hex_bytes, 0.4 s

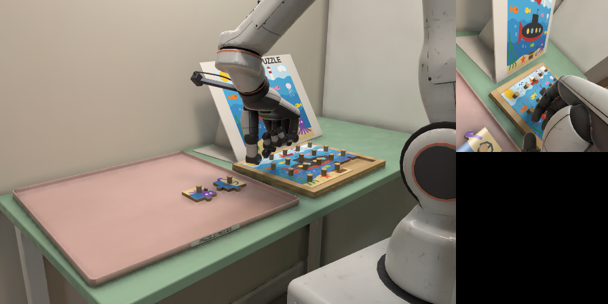R 80 314 933, 2 100 1, 53 -2 85, 10, tips 24 44 154, 25 90 157, 9 62 105, -14 57 94, -30 56 84. Base. Camera 374, 0 30 95, 100 1 0

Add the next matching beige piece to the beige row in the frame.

A6A5DE8D68248063E4EDD800800800800800800800800800800800800800800800800800800
